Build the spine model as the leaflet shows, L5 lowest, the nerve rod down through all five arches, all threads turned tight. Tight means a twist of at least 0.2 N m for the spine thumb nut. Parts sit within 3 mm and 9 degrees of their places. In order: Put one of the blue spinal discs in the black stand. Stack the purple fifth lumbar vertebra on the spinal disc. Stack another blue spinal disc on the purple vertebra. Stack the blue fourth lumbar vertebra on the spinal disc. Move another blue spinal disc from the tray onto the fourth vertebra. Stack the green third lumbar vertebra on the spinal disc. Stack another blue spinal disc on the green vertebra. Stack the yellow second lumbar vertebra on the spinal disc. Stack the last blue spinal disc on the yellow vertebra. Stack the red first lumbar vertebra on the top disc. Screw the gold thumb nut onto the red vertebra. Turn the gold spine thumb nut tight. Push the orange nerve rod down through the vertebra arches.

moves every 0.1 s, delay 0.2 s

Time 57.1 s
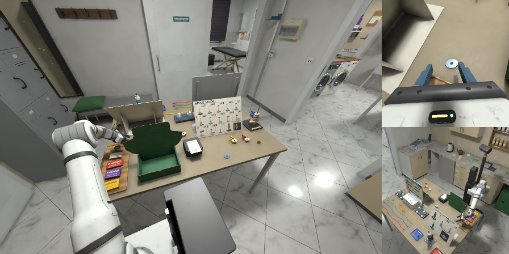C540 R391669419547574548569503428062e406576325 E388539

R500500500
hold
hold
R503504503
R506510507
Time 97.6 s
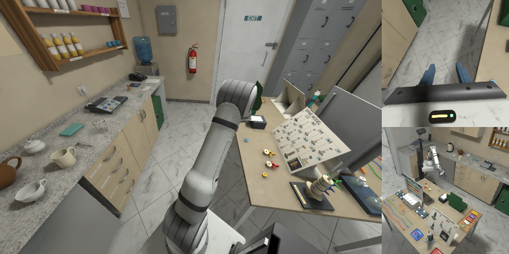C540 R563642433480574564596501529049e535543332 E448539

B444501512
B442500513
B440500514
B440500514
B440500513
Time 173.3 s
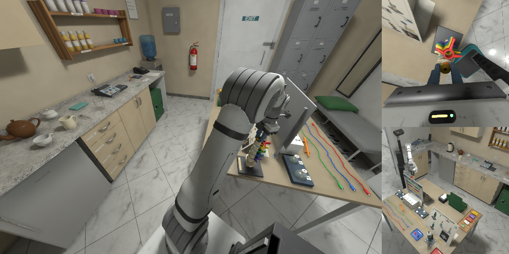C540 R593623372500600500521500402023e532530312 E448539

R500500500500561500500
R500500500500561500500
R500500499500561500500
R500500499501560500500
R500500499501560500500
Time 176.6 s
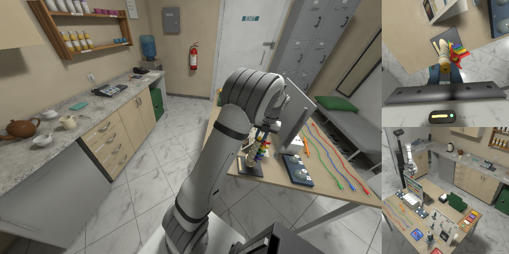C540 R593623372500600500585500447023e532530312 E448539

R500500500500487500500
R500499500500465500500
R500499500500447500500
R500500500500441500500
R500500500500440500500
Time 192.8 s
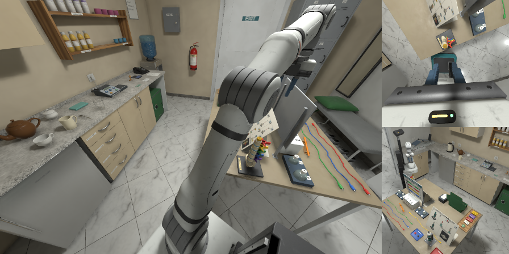C540 R593557372501600499585499447030e530529311 E448539

B495499562
R499500501500499500500 B494499576
B492498588
B491497599
R500500501 B490496607
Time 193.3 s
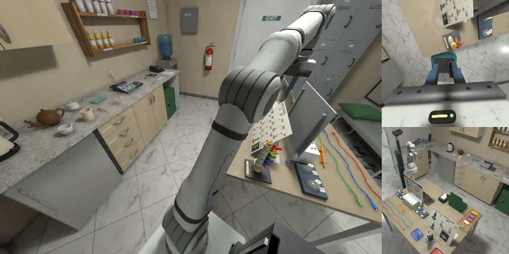C540 R593557372500600499585499448030e531529311 E448539

B491496613
R496499501 B491494616
B490491611
B492491604
R500500499 B495492600
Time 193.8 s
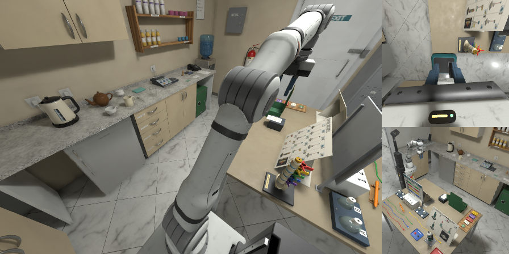C540 R593557373501600500585499448030e531529311 E448539

B494488589
R504501500 B494485574
B496488562
B497487555
R497498499 B496484539
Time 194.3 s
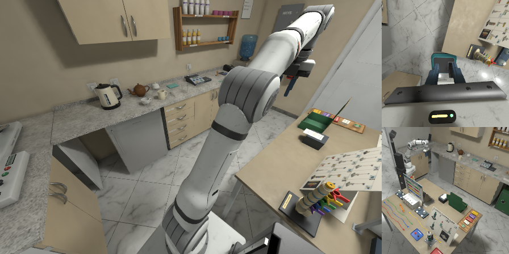C540 R593558372500600499585499448030e528529311 E448539

B497485526
R501500499
B495484508
R502500499 B491484504
R502501499500501501500 B487484499
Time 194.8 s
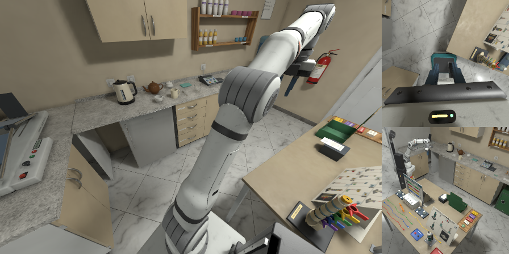C540 R593557372501600500585499448030e531529311 E448539

B483484491
R500500500 B479484483
B475485477
B472485473
B469486468
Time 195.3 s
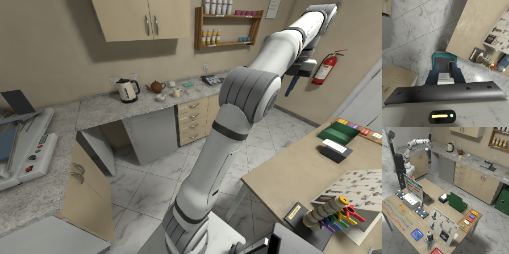C540 R593557372500600499585500447030e530529311 E448539

B465487464
R501500500 B462488458
R502500499 B459489454
B456490451
R500500500 B453491449
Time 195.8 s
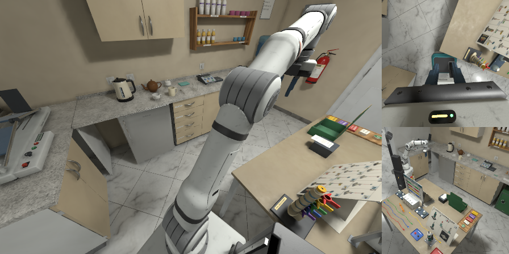C540 R593557372500600500585500447030e529529312 E448539

B450493447
B448494445
B446496444
B444498443
B442499443
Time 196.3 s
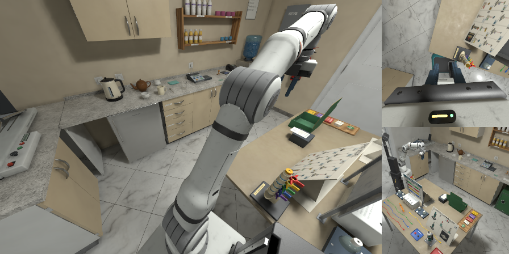C540 R594557372500600500585500447030e531529311 E448539

B441500445
B441502446
B440503449
R500500499 B440505451
B439506456
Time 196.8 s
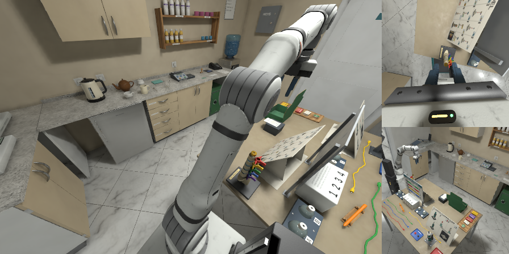C540 R594557372500600500585500447030e531529311 E448539

B439507458
B440507463
B440508468
B441508474
R499500500 B441508479
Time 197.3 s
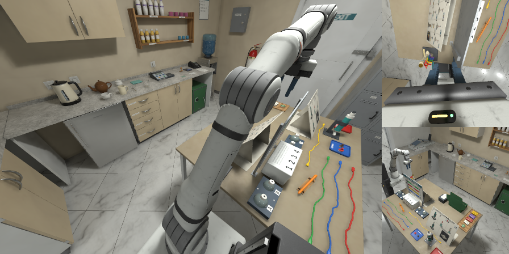C540 R593557372500600500585500447030e528529313 E448539

B442508485
R499500501 B443508490
B445508492
B446508491
B448508492
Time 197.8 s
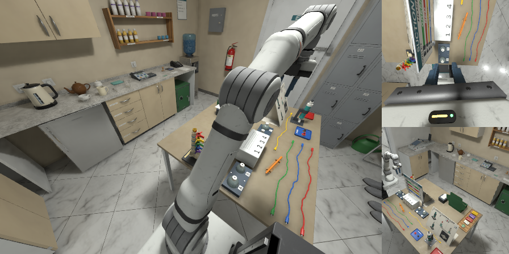C540 R593558372500600500585500447030e528529313 E448539

B450508493
B453508493
B455508496
B458508496
B460508497
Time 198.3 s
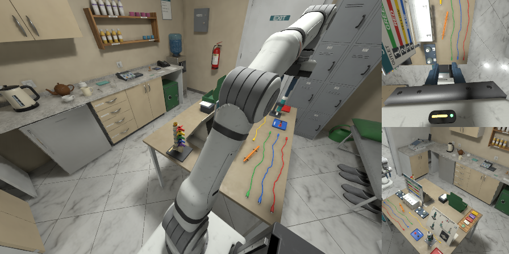C540 R593558372500600500585500447030e531529311 E448539

B463508499
B466508501
B469508502
B472508504
B476508505
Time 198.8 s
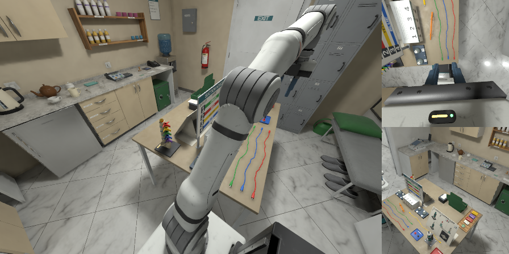C540 R593558372500600500585500447030e529529312 E448539

B479508506
B482508506
B486509506
B490509506
B494509505
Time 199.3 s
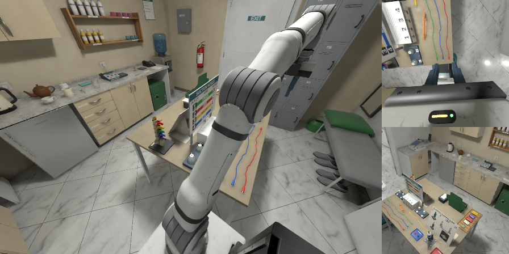C540 R593558372500600500585500447030e530529312 E448539

hold
hold
hold
hold
hold
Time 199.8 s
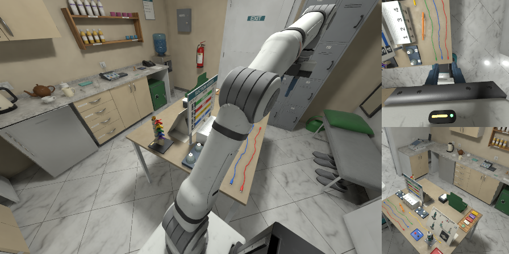C540 R593557372500600500585500447030e531529311 E448539

R501503503500494500500 B500500500
R503507507500486500500
R505514513500475500500
R507519517500466499500
R507522519500461499500
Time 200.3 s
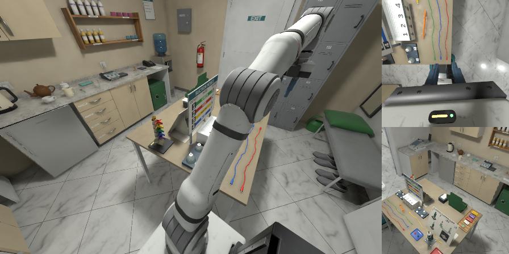C540 R594559373500600500589500455030e531530312 E448539

R506522520500461499500
R507522520500461500500
R506523519500460500500
R506523519500460499500
R504523519500461499500
